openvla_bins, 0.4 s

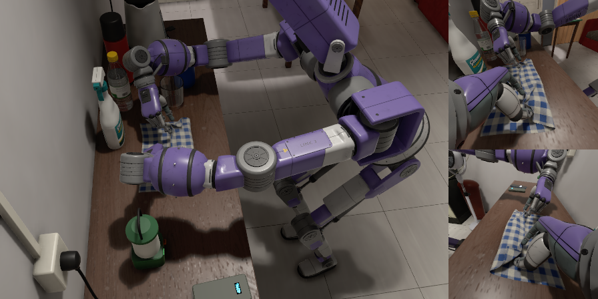R -173 -82 1307, 45 60 66, -6 76 -65, 23, tips 15 21 125, 15 74 126, 6 43 72, -10 40 65. L -148 54 1193, 43 48 77, 29 73 -62, 23, tips 15 -21 124, 15 -74 125, 6 -43 70, -10 -39 64. Base. Camera 985, 0 -65 -76

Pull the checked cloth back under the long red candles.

107 122 127 125 96 155 67 128 128 128 128 126 128 128 128 128 128 128 129 108 132 119 121 96 155 66 128 128 128 128 129 128 128 128 130 128 128 129 128 128 128
